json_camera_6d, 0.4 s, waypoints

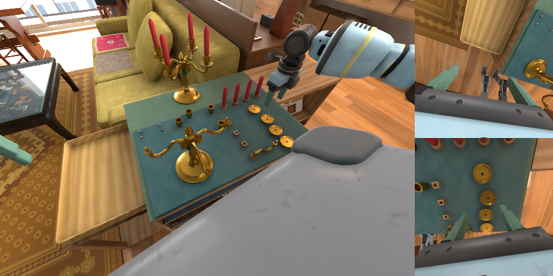R 264 -153 600, 0 59 81, 81 -47 35, 70. L -370 59 242, 0 59 81, 85 -43 31, 110. Base. Head -32 54. Camera 536, 0 -59 -81
{"right": {"position": [0.264, -0.153, 0.600], "rotation": [-0.585, -0.654, 0.478, 0.811, -0.469, 0.350], "gripper": 0.070}, "left": {"position": [-0.370, 0.059, 0.242], "rotation": [-0.530, -0.685, 0.500, 0.848, -0.430, 0.309], "gripper": 0.110}, "base": [0.000, 0.000, 0.000], "head": [-0.560, 0.941]}

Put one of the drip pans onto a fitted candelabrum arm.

{"right": {"position": [0.275, -0.107, 0.674], "rotation": [-0.547, -0.677, 0.493, 0.837, -0.441, 0.324], "gripper": 0.073}, "left": {"position": [-0.370, 0.059, 0.243], "rotation": [-0.530, -0.685, 0.500, 0.848, -0.430, 0.310], "gripper": 0.110}, "base": [0.000, 0.000, 0.000], "head": [-0.559, 0.941]}
